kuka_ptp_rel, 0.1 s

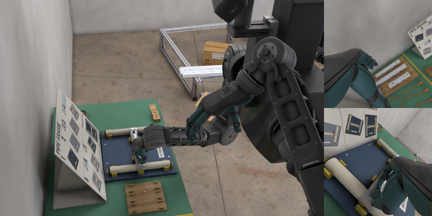R joints 0 1 -23 113 -39 -112 82, 423 -202 802, 1 0 -100, 27 -96 0, 2, tips 18 33 107, 19 56 108, 6 45 62, -10 43 55. L joints 120 72 -56 135 108 -110 66, 293 247 1296, 0 0 -100, -100 0 0, 96, tips 15 12 123, 21 -106 124, 4 -106 125, -13 -107 122. Torso joints 339. Base. Camera 544 908 1848, -15 -80 -58, -99 17 2

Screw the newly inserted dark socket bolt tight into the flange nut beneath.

R: PTP_REL {A1 -1.62, A2 4.06, A3 -0.45, A4 2.99, A5 4.95, A6 5.34, A7 -6.80}
R: GRIP(6.5)
R: SET_thumb({thumb_x -0.2, thumb_y 3.1, thumb_z -0.8})
R: SET_index({index_x -1.1, index_y 2.9, index_z 0.0})
R: SET_middle({middle_x 0.0, middle_y -1.0, middle_z 2.1})
R: SET_ring({ring_x 0.0, ring_y -0.2, ring_z 1.4})
L: PTP_REL {A1 -0.03, A2 0.06, A3 -0.01, A4 -0.11, A5 -0.13, A6 -0.03, A7 -0.23}
